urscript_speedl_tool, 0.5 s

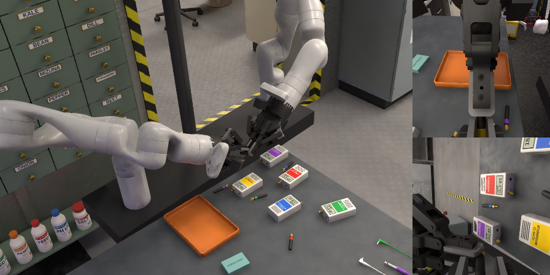R 6 827 1022, 62 57 54, -43 82 -37, 25. L 46 834 1056, -63 57 -54, -65 0 76, 8. Camera 971, -6 60 80, 100 10 0

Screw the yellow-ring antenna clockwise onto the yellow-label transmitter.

speedl(in_tool([0.000, 0.000, 0.001, 0.00, 0.00, 0.00]), a=5) # right
rq_move(250) # right
speedl(in_tool([0.000, 0.000, 0.000, 0.00, 0.00, 0.00]), a=5) # left
rq_move(255) # left
